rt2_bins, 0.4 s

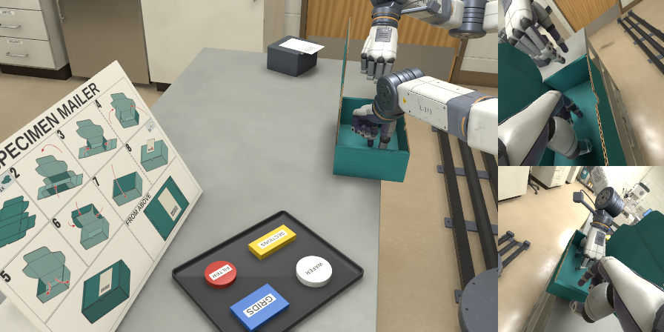R 548 -59 882, -6 4 -100, 4 100 4, 15, tips 15 26 124, 15 68 125, 6 43 73, -10 41 65, -21 39 58. L 545 83 798, 1 0 -100, -38 93 0, 25, tips 15 -19 125, 15 -75 125, 6 -44 74, -10 -40 66, -22 -40 59. Base. Camera 564 1031 1374, 23 -79 -57, -96 -28 0

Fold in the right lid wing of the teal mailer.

0 140 103 139 141 161 81 201 128 126 128 128 130 128 128 128 128 128 128 128 127 128 129 128 128 128 128 128 128 227 128 127 128 128 128 128 128 128 128 128 128 128 128 128 128 128 128 128
